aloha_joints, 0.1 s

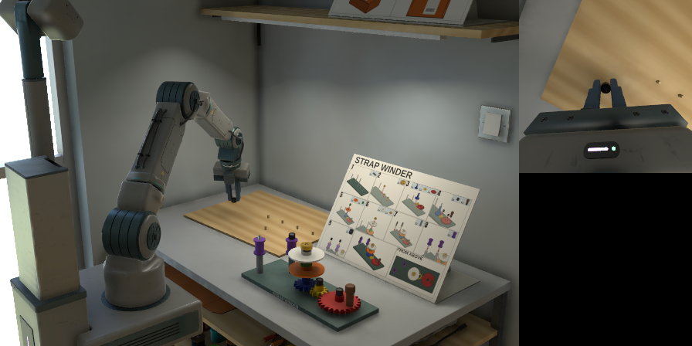R joints -33 41 -2 85 6 40 -13, 601 338 71, 19 16 -97, 65 -76 0, 17. Torso joints 485. Base. Camera -577 -1307 793, 59 75 -30, 79 -62 -1
[-0.573, 0.708, -0.043, 1.484, 0.104, 0.702, -0.231, 0.15, 0.485, 0.000, 0.000, 0.000]

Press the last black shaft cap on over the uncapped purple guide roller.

[-0.485, 0.568, -0.014, 1.697, 0.115, 0.647, -0.341, 0.00, 0.485, 0.000, 0.000, 0.000]
